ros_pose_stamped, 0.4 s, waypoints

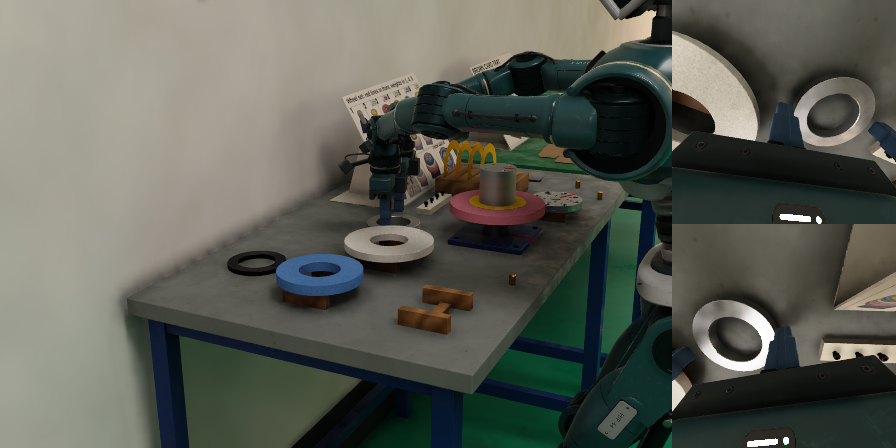R 599 -170 34, 0 3 -100, 25 -97 -3, 0. L 563 -25 38, 1 -3 -100, 25 -97 3, 0. Base. Camera -205 1558 620, 47 -83 -31, -88 -48 -3
right_pose: {position: {x: 0.5986, y: -0.1696, z: 0.0341}, orientation: {x: -0.992, y: -0.124, z: -0.002, w: 0.016}}
right_gripper: {position: 0.0000}
left_pose: {position: {x: 0.5629, y: -0.0253, z: 0.0376}, orientation: {x: 0.992, y: 0.129, z: 0.003, w: 0.014}}
left_gripper: {position: 0.0000}
base: {forward: 0.0000, left: 0.0000, turn_left: 0.000}

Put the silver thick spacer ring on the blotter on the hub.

right_pose: {position: {x: 0.5971, y: -0.1695, z: 0.0256}, orientation: {x: -0.992, y: -0.125, z: -0.001, w: 0.016}}
right_gripper: {position: 0.0010}
left_pose: {position: {x: 0.5615, y: -0.0280, z: 0.0275}, orientation: {x: 0.992, y: 0.129, z: 0.003, w: 0.014}}
base: {forward: 0.0001, left: 0.0001, turn_left: 0.000}
